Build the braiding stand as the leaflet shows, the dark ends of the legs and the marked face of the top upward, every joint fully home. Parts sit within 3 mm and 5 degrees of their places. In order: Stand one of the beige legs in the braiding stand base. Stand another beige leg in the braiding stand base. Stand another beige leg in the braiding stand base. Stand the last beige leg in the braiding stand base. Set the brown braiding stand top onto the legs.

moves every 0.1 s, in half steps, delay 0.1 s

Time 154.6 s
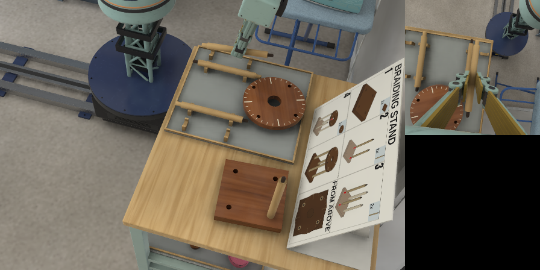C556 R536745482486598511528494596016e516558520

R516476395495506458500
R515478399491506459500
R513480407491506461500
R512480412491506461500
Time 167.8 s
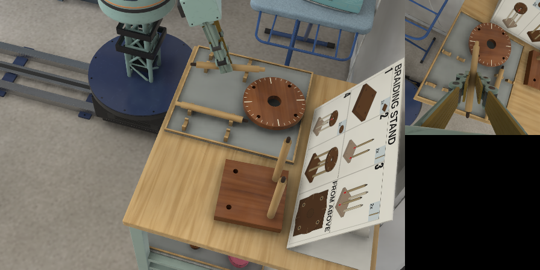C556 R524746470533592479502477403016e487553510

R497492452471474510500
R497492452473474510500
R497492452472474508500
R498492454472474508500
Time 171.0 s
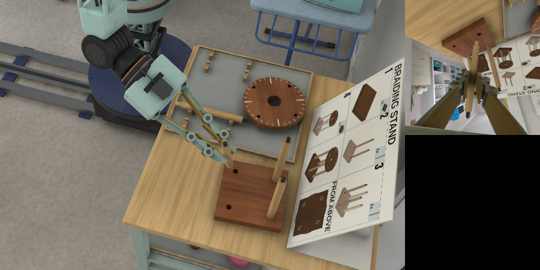C556 R520733393575543450563473572016e455584472

R496494454474474506500
R500498455474474506500
R506506454476476507500
R512520464482484506500
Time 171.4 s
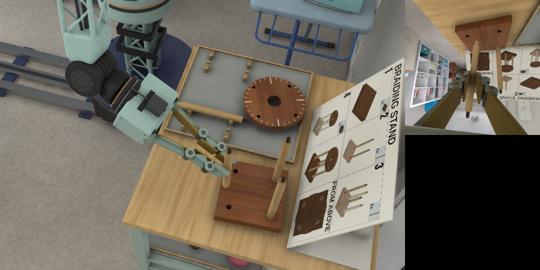C556 R520731383583539459547491588016e450591467

R516526477489494502500
R511518488
R505506497
hold
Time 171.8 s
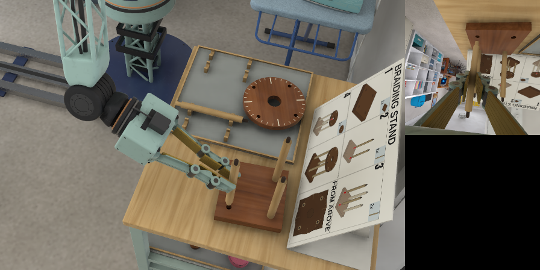C556 R522736377585537463540500592016e450599462

R500500500500500502500
hold
hold
R500508500
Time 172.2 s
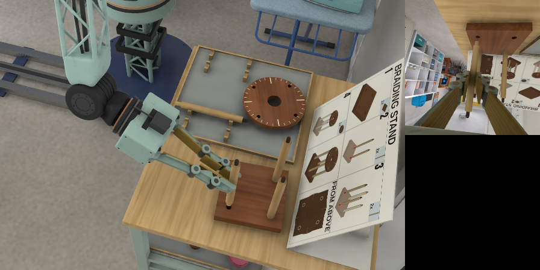C556 R522736378585538463540500592016e450598463

R502516499
R502518499
R500516500
R500516500
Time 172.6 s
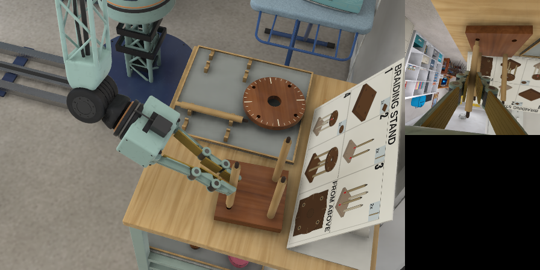C556 R523738377585538463540500592016e451601461

R500520500
R500524500
R500522500498502500500
R500514500
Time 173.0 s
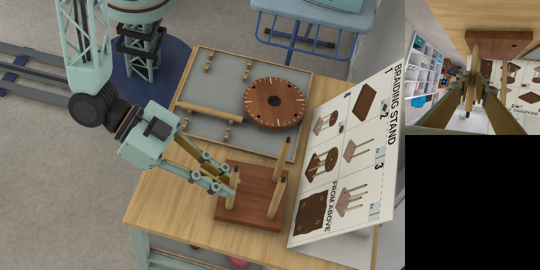C556 R523742377585538463540500591016e451604459

R500506500500500500500
hold
hold
R500506500500502502515
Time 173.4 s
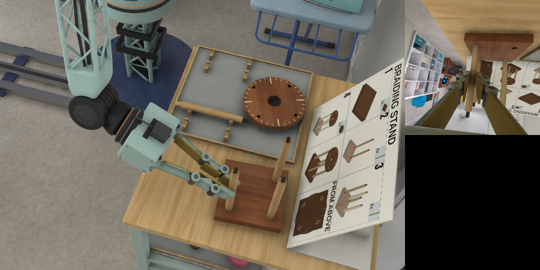C556 R523743377585537463540500592016e450605459

hold
hold
R500500500
hold
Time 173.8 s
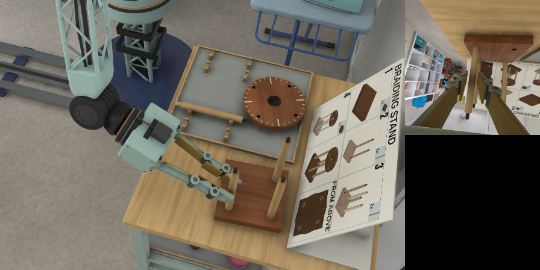C556 R523744377585537462541500591032e451606458

hold
hold
R484494507
R468486515
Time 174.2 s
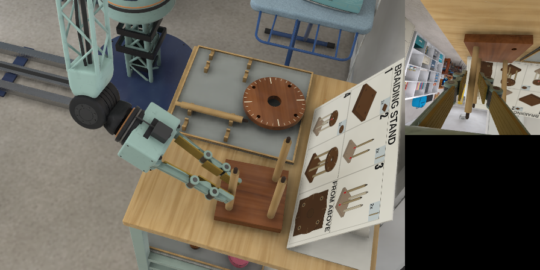C556 R522744378585537462541500591031e450604459

R454476530503498505500
R455476543505498513500
R476482552509496525500
R500492555515496534500
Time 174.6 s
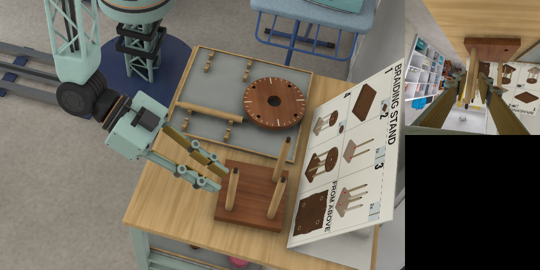C556 R514740383583541462541501591031e446597463

R514498557516496539500
R514496557515496540500
R512498556517494543500
R514500557517494543500
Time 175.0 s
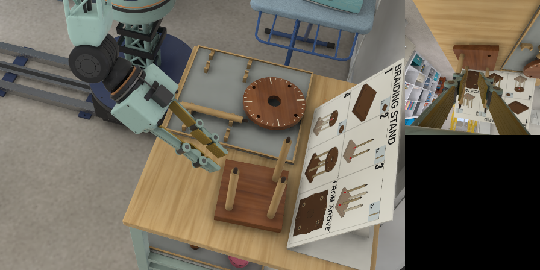C556 R515739395571562468539502592031e453580475

R514502557517496543500
R514502557515496540500
R511500550514496538500
R509502543513498534500
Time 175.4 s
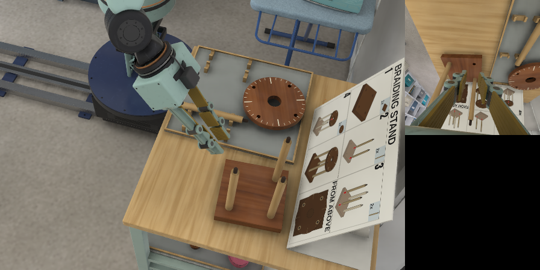C556 R518739407552582478536503593031e465568487

R508504537511498531500
R508504537510498529500
R510504535510498527500
R510504537510498527500
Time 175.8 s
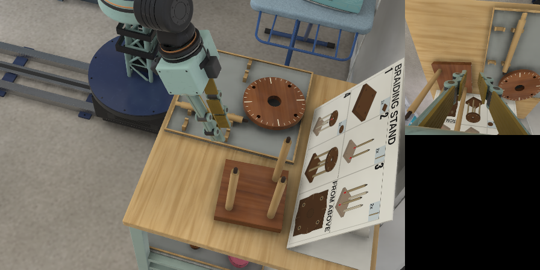C556 R519739415534593485534503594031e475564494

R508508537512498527500
R509506539512498529500
R509508543511496533500
R510510547512496536500
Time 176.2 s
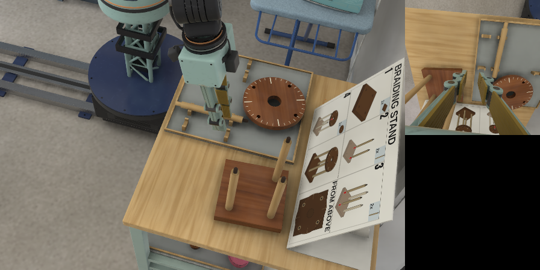C556 R521740423517598492532502595031e484563498

R511510552514498538500
R513512552515498540500
R512514556515496542500
R510516554513496540500
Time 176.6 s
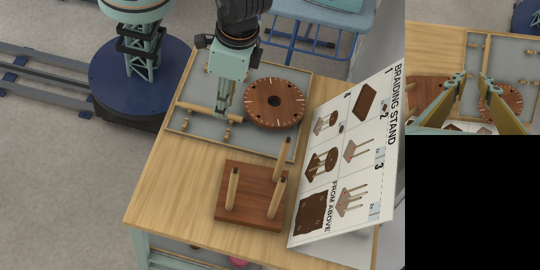C556 R523742434493600502530501595031e498565500

R503528542509498531500
R495540523506500520500
R491534512
R497514503
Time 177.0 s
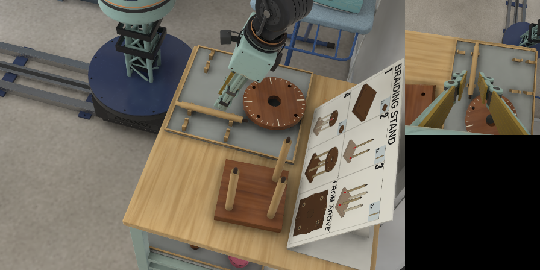C556 R524748443472596508528500596031e511573498

hold
hold
R496514501
R491526502
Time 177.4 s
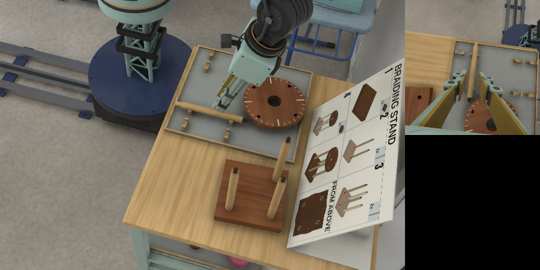C556 R523749443471595509528500596031e512574497

R489540504
R487544505
R487544505
R487540503
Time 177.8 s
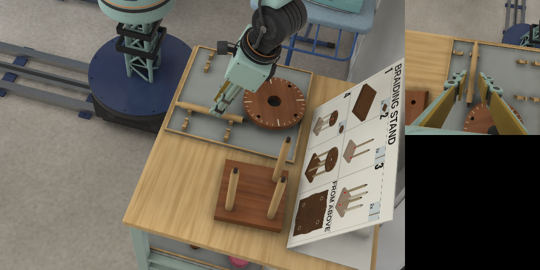C556 R521757444470595509528500596031e513578494

R491526502
R494518501
R498510501
hold
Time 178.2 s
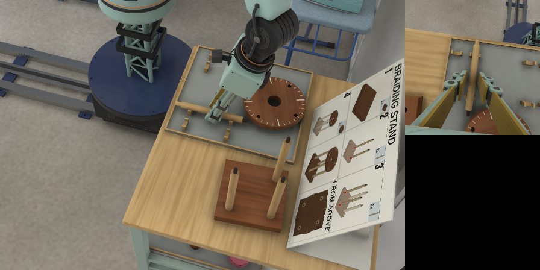C556 R519764445470595509528500596031e513582491

hold
R500498500500500500468
hold
R500500500
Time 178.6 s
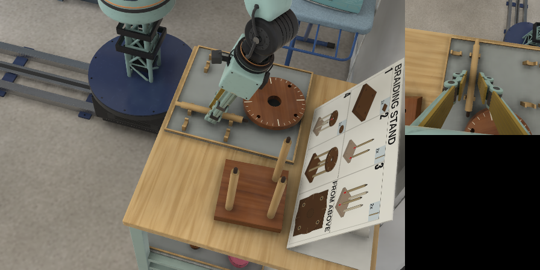C556 R519764445471595509528500596031e513582491

hold
hold
hold
hold
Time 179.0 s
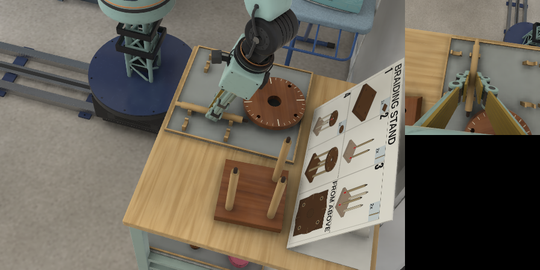C556 R519764445471595509528500596016e513582491

hold
R500484500
R500462500
R501434496499498496500
R501422488499498487500
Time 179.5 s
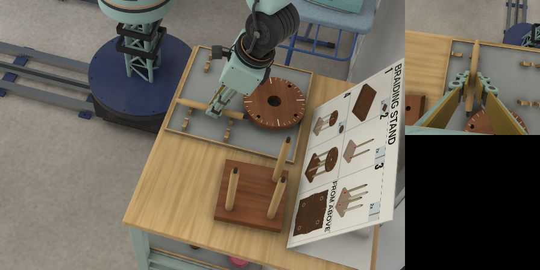C556 R519758445471595508528500596016e512580493

R501438480499498477500
R503466470497498469500
R505484462496498464500
R505484462494498462500
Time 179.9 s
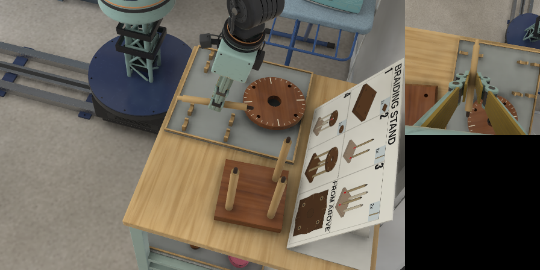C556 R520747440487599505526499597016e502568498

R504484464493498459500
R502486464493498461500
R502486464492498463500
R502488466494498464500
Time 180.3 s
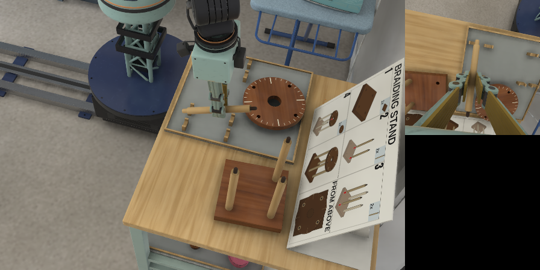C556 R521744433512599500523497597016e489564497

R501488467494496464500
R502488466494496464500
R504486466492498463500
R504486464492498461500
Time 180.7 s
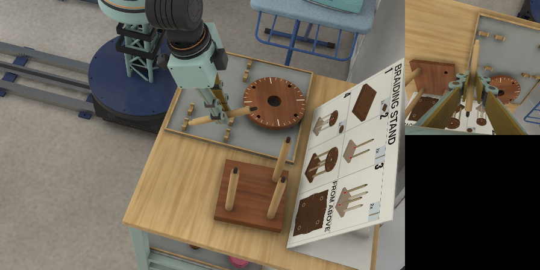C556 R521741426535594497520496598016e477564494

R503484462493498459500
R503484460493498457500
R503486462491498457500
R503486462491498459500
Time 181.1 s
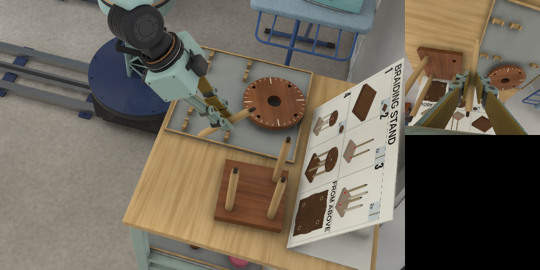C556 R522738418558581493517496598016e466568487

R503486462493496459500
R503484462493496459500
R503486462491498459500
R503486462491498457500
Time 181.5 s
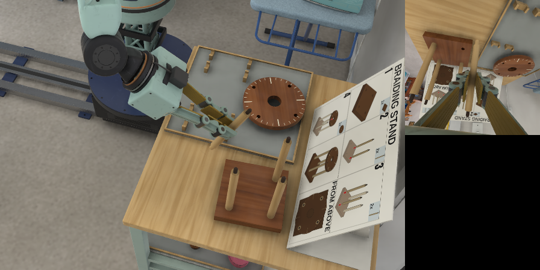C556 R523734411578563492513497599016e456578478

R505488460491498457500
R509496463493498457500
R513506468494500464500
R518520477496500474500
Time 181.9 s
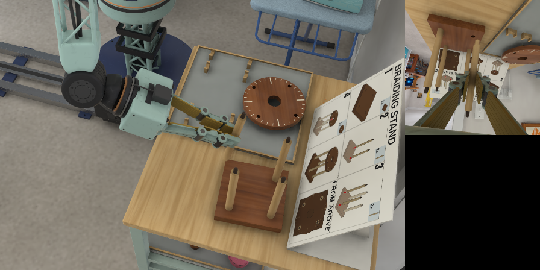C556 R525732403591540491510499599016e448592466

R517524490497502485500
R510516494497502493500
hold
hold
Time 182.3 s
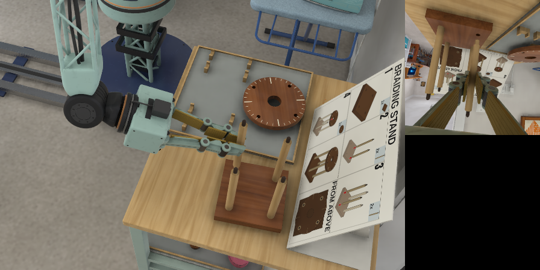C556 R527736401595530491510500600016e448604460

hold
R502508500
R504516501
R502518499500500498500
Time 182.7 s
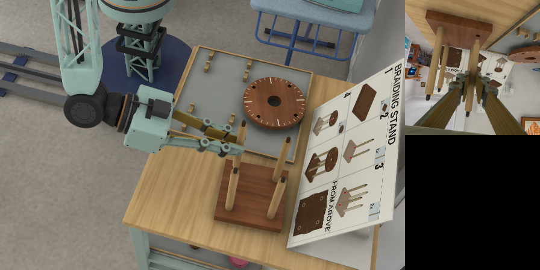C556 R527738401595531491510500600016e448605459

R500514498
R500512500
R500514500
R500518500
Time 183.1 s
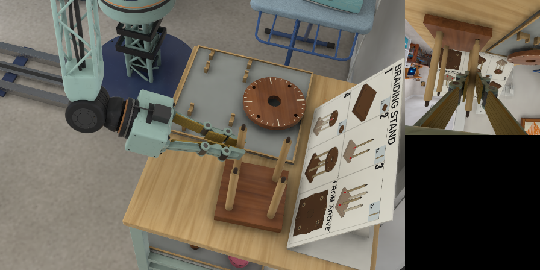C556 R527740401595530491510500600016e448607457

R500522500
R500520500
R500512500
hold
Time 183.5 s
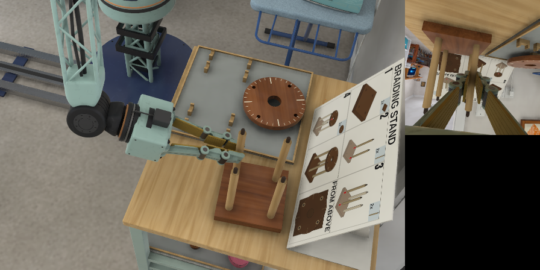C556 R527744401595529491510500600016e448611456

R502506500
hold
hold
R500506500500500502515
hold
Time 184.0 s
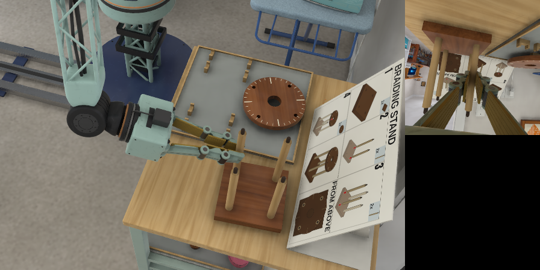C556 R527744401595530491510500600016e448611456

hold
hold
R500498500500500500500
hold
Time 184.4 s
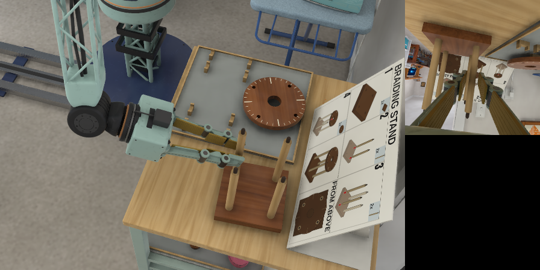C556 R528745401595530490510500600031e448611456

hold
R483496502
R466490504
R449482517501500504500
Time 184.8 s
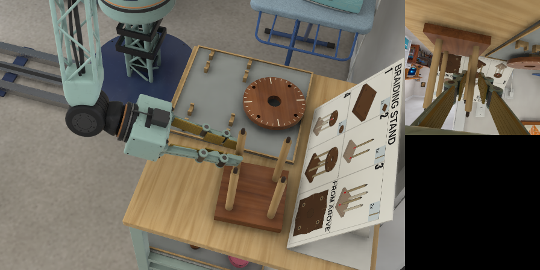C556 R525744401595530490510500599031e447610456

R450480531502500511500
R477484556503502523500
R512496575506502534540
R534502586508502539540
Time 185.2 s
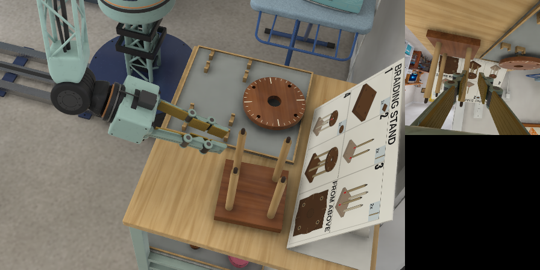C556 R518741410591540489512500599031e442600462

R538506583507502541540
R543508582507502541540
R551510584507500541540
R557514583509500541540
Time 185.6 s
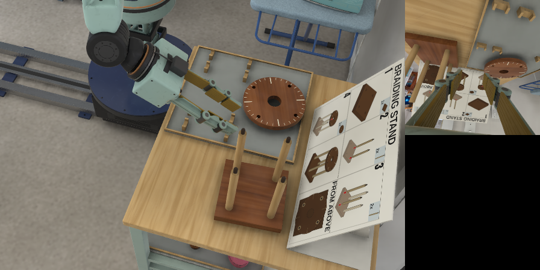C556 R526742427577562488516499599066e456580475

R562516580509502541540
R565518574507502541540
R566520571506502538540
R569522565506502536540
